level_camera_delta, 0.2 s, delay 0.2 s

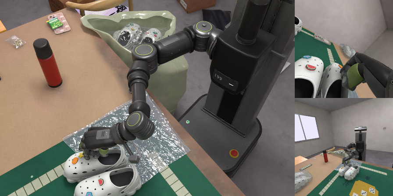R -181 879 426, -34 93 -12, -94 -34 5, 0, tips 23 46 76, 21 54 110, 6 50 71, -12 46 64, -27 44 58. Camera 982, 0 80 60, 100 -1 0

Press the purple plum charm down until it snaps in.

R499500500500500500500t500501501i500498499m500500500r500500500l499500501
